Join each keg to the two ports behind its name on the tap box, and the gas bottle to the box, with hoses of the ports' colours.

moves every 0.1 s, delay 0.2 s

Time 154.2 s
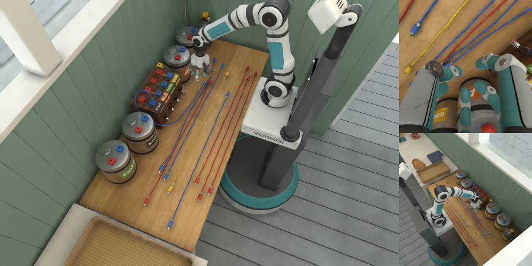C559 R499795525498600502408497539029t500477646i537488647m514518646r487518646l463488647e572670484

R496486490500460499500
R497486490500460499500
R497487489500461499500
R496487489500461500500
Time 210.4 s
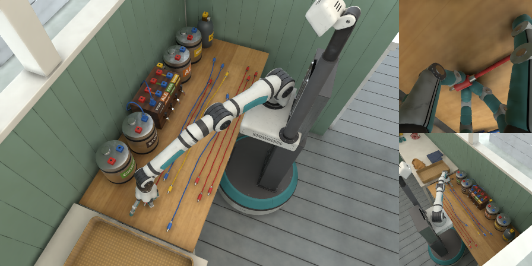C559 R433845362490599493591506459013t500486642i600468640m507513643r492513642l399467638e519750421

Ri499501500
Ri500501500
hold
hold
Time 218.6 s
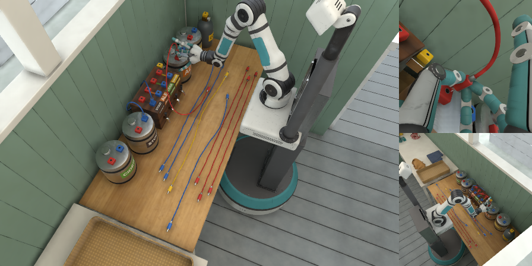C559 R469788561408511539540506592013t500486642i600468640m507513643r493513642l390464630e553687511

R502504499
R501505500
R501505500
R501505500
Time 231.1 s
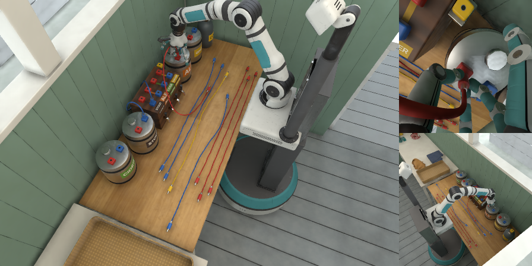C559 R469791561492599506560500580010t500483645i589471645m506508646r494509646l411471645e549685503

Ri478507507l522507507
Ri477507505l522507505
Ri478507503l523508503
Ri482506501l519506501
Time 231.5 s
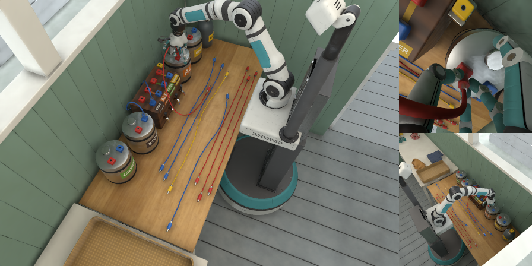C559 R469791561492599506560500580010t500483645i571477651m506508646r494509646l428476651e549685503

Ri486505499l516505500
Ri490503498l512504498
hold
hold
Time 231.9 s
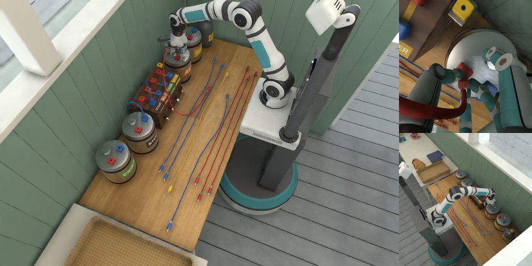C559 R469791561492599506560500580010t500483645i550484652m506508646r494509646l450484652e549685503

R501489500
R501477500
R501460499
R498452494500499500500
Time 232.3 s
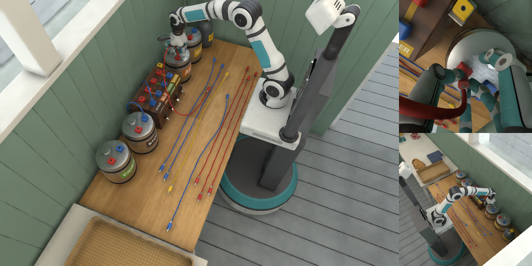C559 R469787561492599506560500580010t500483645i546485651m506508646r494509646l455485650e550684502

R484456475500494500500
R471468455499489499500
R463479443499487499500
R460485440500486500500
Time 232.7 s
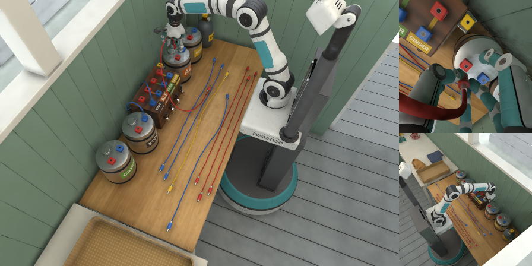C559 R462770551492600505553500585010t500483645i546485651m506508646r494509646l455486650e551681496

R460489439500486500500
R461492439499486500500
R461495440499487500500
R462500442499488500500
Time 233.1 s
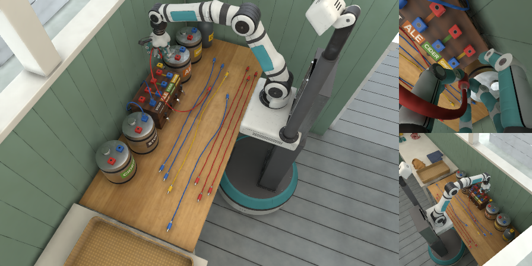C559 R447765528492600504537499593010t500483645i546485651m506508646r494509646l455486650e546682490

R468515453498491500500
R476530468496494500500
R487539485495497501500
R497540496495499502500
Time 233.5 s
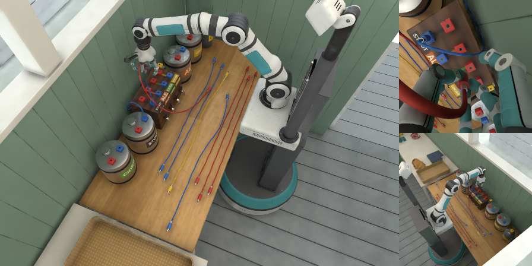C559 R430771505492600500522501598010t500483645i546485651m506508646r494509646l455486650e533691484

R502533501
R503524502
R502512501
hold
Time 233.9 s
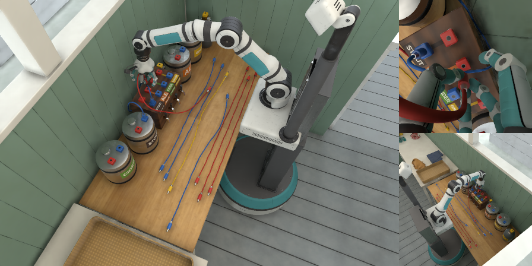C559 R429785504491600496521506598010t500483645i546485651m506508646r494509646l455486650e531694485

hold
hold
hold
hold
hold
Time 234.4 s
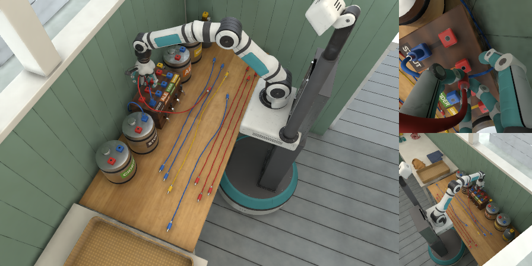C559 R429787504491599496521506598010t500483645i546485651m506508646r494509646l455486650e530694485

hold
R501507501501500500500
R501515500502501499500
R502516500
R501510501
R501506501
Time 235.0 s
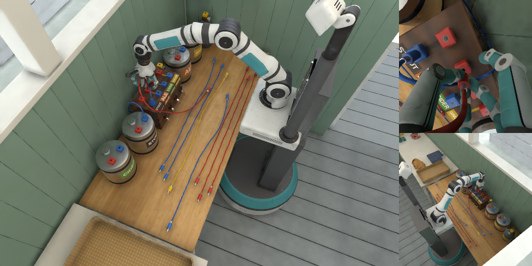C559 R429791504492600498522504598010t500483645i546485651m506508646r494509646l455486650e529695485

R501505500
R501504500
R502504501
R502504501
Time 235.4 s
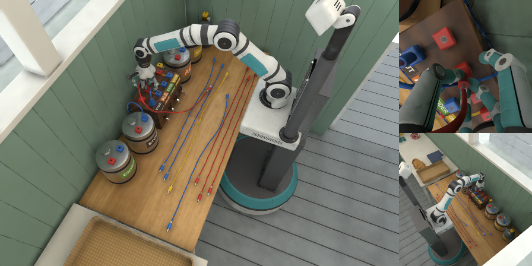C559 R429794504492600498522504598010t500483645i546485651m506508646r493509646l455486650e528696485

hold
hold
R501509500
R501516500
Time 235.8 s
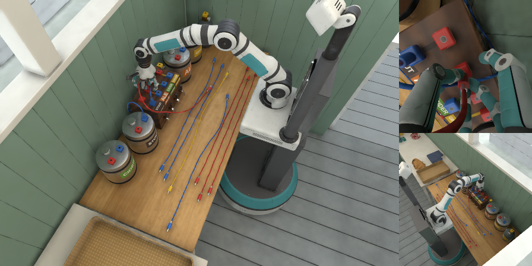C559 R429794504492600498522504598010t500483645i546485651m506508646r493509646l455486650e528697485

R502520500
R502521500
R502521500
hold
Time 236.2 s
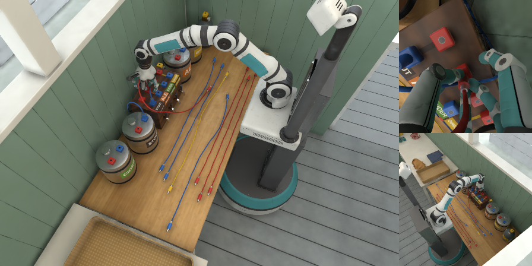C559 R429796504491600498522504598009t500483645i546485651m506508645r493509645l455486650e527697485

R501513500
R501508500
R501504500
R501501500
R501500500
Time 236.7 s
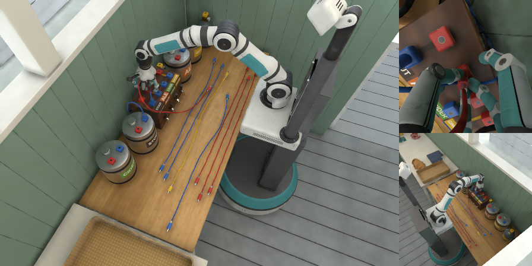C559 R429797504492600498522504598009t500482645i546485651m506507645r494509645l456486650e527698485

hold
hold
Rt500495497i491504497m506508500r494508500l509503496
Rt500487496
Rt500487496i491503497l508503497
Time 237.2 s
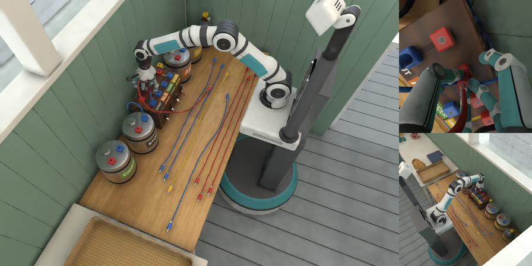C559 R429797504492600498522504598010t500482645i546485651m506508645r493509645l456486650e527698485

Rt500483498i495501498m506508500r494508500
Rt500490503m506508499r495508499
Rt500495504m506509500r493510501
Rt500499505m508512502r491513504
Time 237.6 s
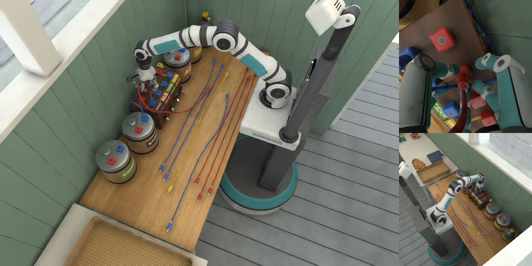C559 R429797504492600498522504598029t500469641i536488648m512515645r490513643l464489647e527697485

Rr491513505
hold
hold
hold
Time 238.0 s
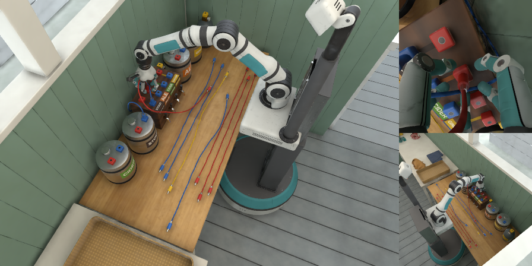C559 R429797504492600498522504598051t500463646i535488647m519525645r481525645l465489647e527697485

R502487501
R502474501
R501461500
R501456500
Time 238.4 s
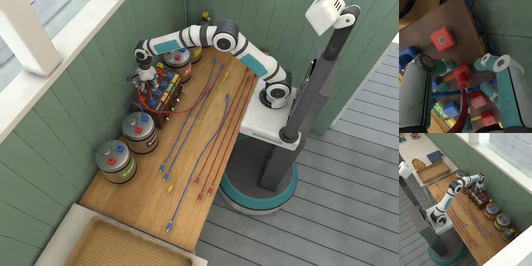C559 R429794504492600498522504598056t500463647i535488647m521528646r478529646l465489647e529696485

R501454500
R501459501
R502475501
hold
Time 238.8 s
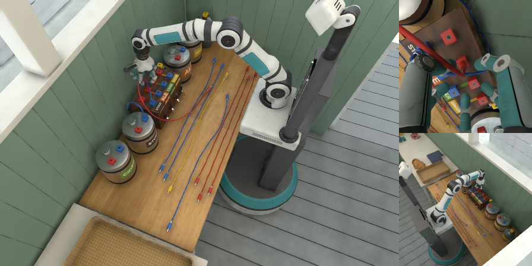C559 R429776504492600498522504598057t500463647i535488647m521529646r478530646l465489647e532692484

R501499500
hold
hold
R503491502500499500500
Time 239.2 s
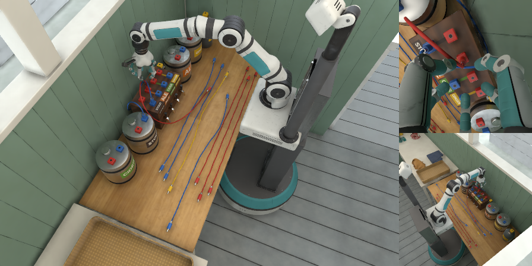C559 R429772504492600498522504598057t500463647i535488647m521529646r478530646l465489647e532692484

R507484504501498500500
R520484513502494500500
R535489522503490500500
R549492532503486499500
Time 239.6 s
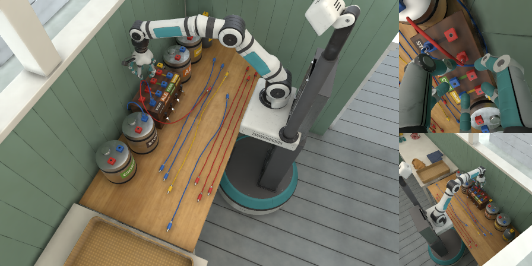C559 R430768505492600499519503598057t500463647i535488647m521529646r478530646l465489647e536689484

R558496537503483498500
R562502539503481498500
R563509537502480498500
R563517534502479497500
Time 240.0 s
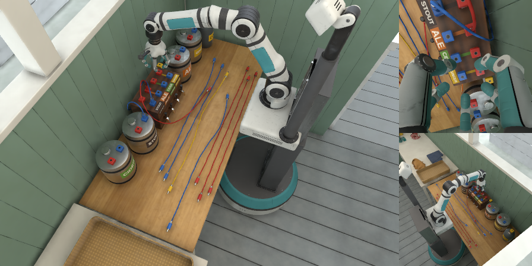C559 R452766518493600501497498600057t500463647i535488647m521529646r478530646l465489647e552678486

R562525531501477497500
R560533526501476497500
R558539521501476497500
R554545516501475497500
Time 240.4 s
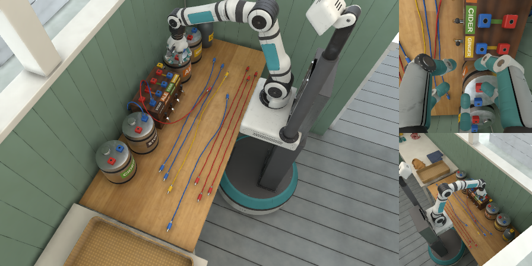C559 R475773530495600502470497595057t500463647i535488647m521529646r478530646l465489647e562673486

R551550513500474498500
R549554510500475498500
R546555508501477499500
R539553506501480499500
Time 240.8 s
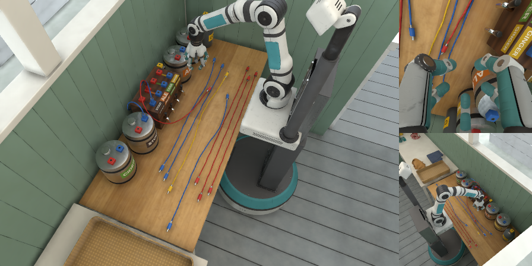C559 R500795538498600501434498575057t500463647i535488647m521529646r478530646l465489647e568672490

R530550504500485499500
R517542503500492500500
R506532501
R501517500
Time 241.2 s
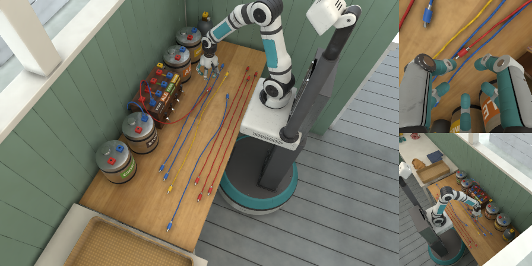C559 R514815540499600501418499557057t500463647i535488647m521529646r478530646l465489647e564675496

hold
R501499500
hold
hold
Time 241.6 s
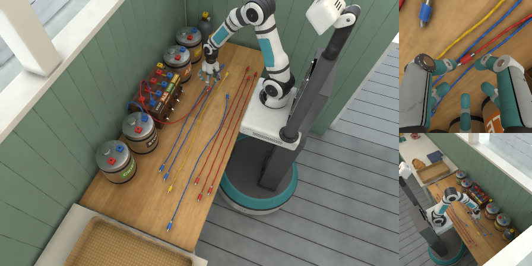C559 R515824541499600501416499555057t500463647i535488647m521529646r478530646l465489647e560678500

hold
R500499499
hold
hold
hold
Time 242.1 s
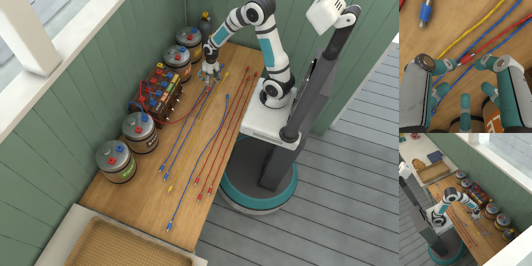C559 R515824540499600501417499555057t500463647i535488647m521529646r478530646l465489647e560678500

R499514497503500497500t500504500i564480493m498498501r501498501l436479493
R497529495506499495500t500508500i578475482m496495501r504495501l422474482
R496536494506499495500t500510500m494492500r506493500
R498533496505499497500t500508500m493491500r507491500
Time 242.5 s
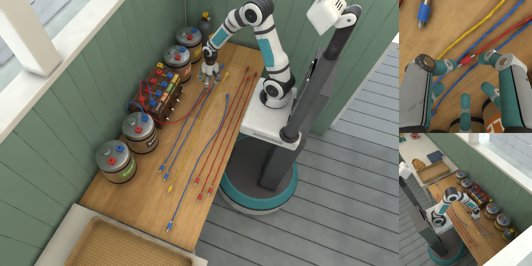C559 R515828540502600503416500555055t500465647i563479652m521529647r479529647l437480651e558679501

R500527498t500506500m496495500r504495500l490497492
R500521500t500504500m497496500r503495500
R497512503t500505498i500500499m498496498r502497498
R496505504t500511495i498501502m494491495r506492495l503501503
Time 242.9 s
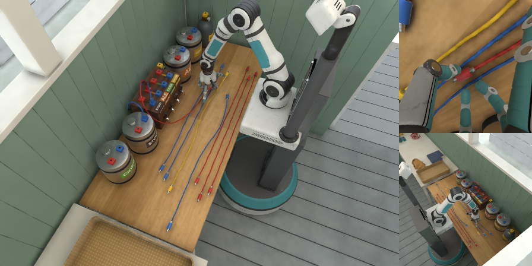C559 R514841539506599509416500554035t500475647i612464630m514520647r485521647l387463629e548687505

R497504502t500501500i500500499m500499500r501499500l501500500
R499505501
R500504500t500494503l498499498
Rm504505503
